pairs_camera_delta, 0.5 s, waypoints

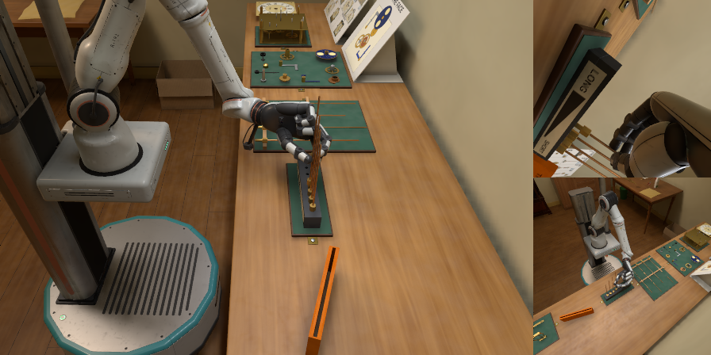R 109 -49 969, 23 63 -74, 97 -15 17, 0, tips 21 55 176, 34 75 178, 9 76 177, -15 61 79, -31 59 72. Base. Camera 743, 1 -74 -67

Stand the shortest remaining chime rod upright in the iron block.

position x=+0 y=+8 z=+8 rotation rx=+0.1 ry=-0.1 rz=+0.0 thumb thumb_x=+2 thumb_y=+12 thumb_z=-4 index index_x=-1 index_y=-6 index_z=-2 middle middle_x=-1 middle_y=-6 middle_z=-3 ring ring_x=+0 ring_y=+0 ring_z=+0 little little_x=+1 little_y=+0 little_z=+1 | base forward=+0 left=+0 turn_left=+0.0
